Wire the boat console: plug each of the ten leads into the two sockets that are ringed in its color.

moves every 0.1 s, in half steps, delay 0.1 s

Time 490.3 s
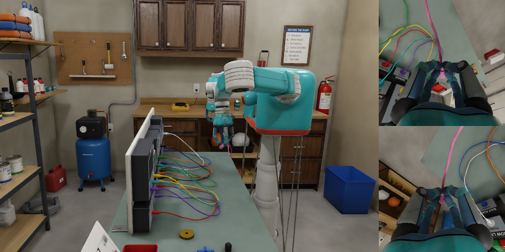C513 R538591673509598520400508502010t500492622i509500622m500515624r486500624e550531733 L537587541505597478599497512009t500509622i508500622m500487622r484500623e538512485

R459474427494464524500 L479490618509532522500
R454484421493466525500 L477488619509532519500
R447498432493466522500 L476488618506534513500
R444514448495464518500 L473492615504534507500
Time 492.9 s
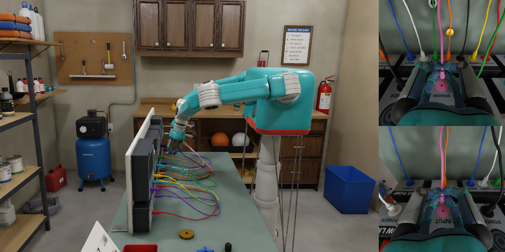C513 R479617648475597500433482428010t500492622i509500622m500515624r486500624e531546706 L479618591475597499571517431009t500509622i508500622m500487622r484500623e521536532

R493494498 L493494501
R486490496 L486492502500502500500
R480490496499498501500 L482492500499504499500
R480492496 L480492499e501496510
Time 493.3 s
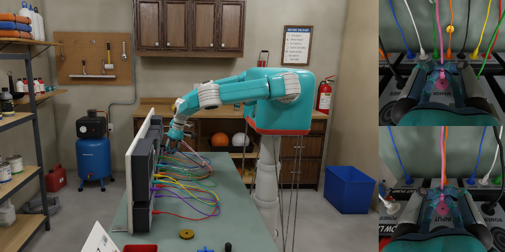C513 R476616648475597499434482427010t500492622i509500622m500515624r486500624e531546705 L477617591476597499570517431009t500509622i508500622m500487622r484500623e521536533

R482492497 L483494499500502500500e499496511
R483494499 L484496500
R483496499 L483496499
R483496499 L483496499
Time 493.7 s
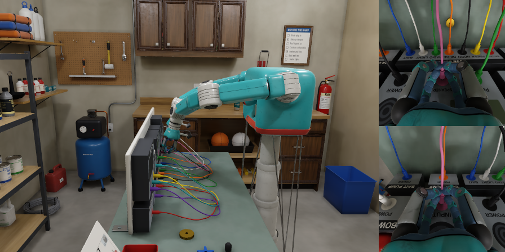C513 R472616647474597499434482427010t500492622i509500622m500515624r486500624e530545703 L473616591476597499569516430009t500509622i508500622m500487622r484500623e521536535

R480496499500500500500 L480494499i483500489m500518489r521500488
R475496498 L476496497t500487492i481500487m500520487r524500486
R475496498 L473496497t500486491i479500485m500522486r526500484
R473496500 L473496497t500485490i478500484m500523485r527500483
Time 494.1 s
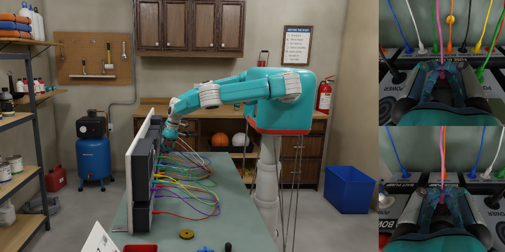C513 R470616647476597499434483427009t500492622i510500622m500514623r486500624e529545700 L471616591477597499569516430009t500509622i508500622m500487622r484500623e521537537

R473496500 L473496497
R479496500
hold
hold
